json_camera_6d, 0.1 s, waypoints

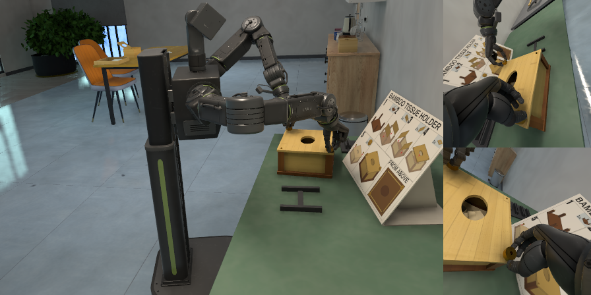R 366 1 1242, 6 92 38, 74 -29 61, 16, tips 12 23 104, 20 56 106, 5 48 102, -8 36 47, -18 35 43. L 251 -89 1450, 6 93 37, -46 -31 83, 13, tips 13 -27 105, 20 -52 105, 5 -52 105, -9 -34 52, -18 -33 47. Base. Camera 592, -6 -93 -37
{"right": {"position": [0.366, 0.001, 1.242], "rotation": [-0.672, -0.243, 0.699, 0.738, -0.293, 0.608], "gripper": 0.016, "thumb": [0.012, 0.023, 0.104], "index": [0.020, 0.056, 0.106], "middle": [0.005, 0.048, 0.102], "ring": [-0.008, 0.036, 0.047], "little": [-0.018, 0.035, 0.043]}, "left": {"position": [0.251, -0.089, 1.450], "rotation": [-0.885, 0.225, -0.409, -0.462, -0.305, 0.833], "gripper": 0.013, "thumb": [0.013, -0.027, 0.105], "index": [0.020, -0.052, 0.105], "middle": [0.005, -0.052, 0.105], "ring": [-0.009, -0.034, 0.052], "little": [-0.018, -0.033, 0.047]}, "base": [0.000, 0.000, 0.000]}

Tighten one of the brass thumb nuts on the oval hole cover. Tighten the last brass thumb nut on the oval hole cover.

{"right": {"position": [0.363, 0.000, 1.244], "rotation": [-0.672, -0.243, 0.700, 0.738, -0.293, 0.608], "gripper": 0.028, "thumb": [0.013, 0.015, 0.104], "index": [0.020, 0.062, 0.106], "middle": [0.005, 0.058, 0.104], "ring": [-0.008, 0.036, 0.050], "little": [-0.018, 0.035, 0.045]}, "left": {"position": [0.252, -0.093, 1.451], "rotation": [-0.786, 0.276, -0.554, -0.616, -0.261, 0.743], "gripper": 0.034, "thumb": [0.012, -0.016, 0.104], "index": [0.020, -0.062, 0.105], "middle": [0.005, -0.062, 0.105], "ring": [-0.009, -0.033, 0.052], "little": [-0.018, -0.034, 0.047]}, "base": [0.000, 0.000, 0.000]}
